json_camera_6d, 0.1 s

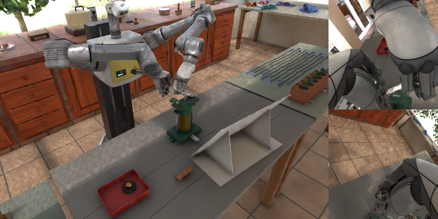R -2 -83 1109, 19 84 50, 39 -54 75, 4, tips 17 41 134, 25 61 135, 7 61 135, -11 44 70. L 63 -86 1078, -16 80 58, 32 -52 79, 10, tips 17 -32 122, 18 -69 124, 7 -47 80, -11 -43 72. Base. Camera 765, -3 -82 -57
{"right": {"position": [-0.002, -0.083, 1.109], "rotation": [-0.899, -0.056, 0.434, 0.394, -0.536, 0.747], "gripper": 0.004, "thumb": [0.017, 0.041, 0.134], "index": [0.025, 0.061, 0.135], "middle": [0.007, 0.061, 0.135], "ring": [-0.011, 0.044, 0.070]}, "left": {"position": [0.063, -0.086, 1.078], "rotation": [-0.932, -0.317, 0.173, 0.323, -0.515, 0.794], "gripper": 0.010, "thumb": [0.017, -0.032, 0.122], "index": [0.018, -0.069, 0.124], "middle": [0.007, -0.047, 0.080], "ring": [-0.011, -0.043, 0.072]}, "base": [0.000, 0.000, 0.000]}

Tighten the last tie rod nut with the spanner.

{"right": {"position": [0.004, -0.092, 1.122], "rotation": [-0.862, -0.102, 0.496, 0.472, -0.517, 0.714], "gripper": 0.003, "thumb": [0.017, 0.041, 0.134], "index": [0.025, 0.061, 0.135], "middle": [0.007, 0.061, 0.135], "ring": [-0.011, 0.044, 0.070]}, "left": {"position": [0.065, -0.090, 1.082], "rotation": [-0.904, -0.360, 0.231, 0.396, -0.502, 0.769], "gripper": 0.010, "thumb": [0.017, -0.032, 0.121], "index": [0.018, -0.069, 0.124], "middle": [0.007, -0.047, 0.080], "ring": [-0.011, -0.043, 0.072]}, "base": [0.000, 0.000, 0.000]}
